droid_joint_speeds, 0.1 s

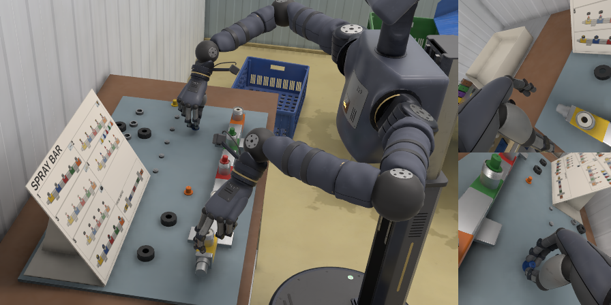R joints 82 70 -97 102 107 -45 -39, 506 -284 42, 0 0 -100, 50 87 0, 7, tips 15 35 124, 24 57 125, 6 57 125, -10 40 59, -21 40 54. L joints 114 65 -115 119 60 -85 95, 514 346 153, 0 0 -100, -76 -64 0, 92, tips 15 7 124, 24 -100 125, 6 -100 125, -10 -40 66, -21 -39 60. Torso joints 690. Camera 665 1330 1063, -14 -81 -57, -99 13 5

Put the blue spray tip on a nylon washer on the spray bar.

[0.13, -0.31, 0.02, 0.35, -0.53, 0.03, 0.92, 1.00, 0.000, 0.000, 0.000, 0.000, 0.000, 0.000, 0.000, 0.000, 0.000, 0.000, 0.000, 0.000, 0.000, 0.000, 0.000, 0.00, -0.01, 0.00, 0.00, 0.00, 0.00, 0.00, 0.04, 0.000, 0.000, 0.000, 0.000, 0.000, 0.000, 0.000, 0.000, 0.000, 0.000, 0.000, 0.000, 0.000, 0.000, 0.000, 0.000]
